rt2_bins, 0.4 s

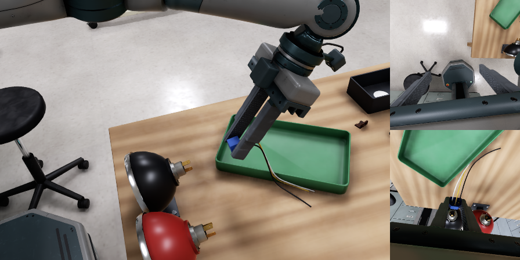R 647 -426 110, -51 9 -85, -17 -99 0, 29. L 522 -18 398, 0 0 -100, 0 -100 0, 128. Camera 427 -816 563, 26 69 -68, 91 -42 -8

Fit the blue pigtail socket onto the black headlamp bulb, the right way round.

0 115 130 125 128 128 130 217 128 128 128 128 128 128 0
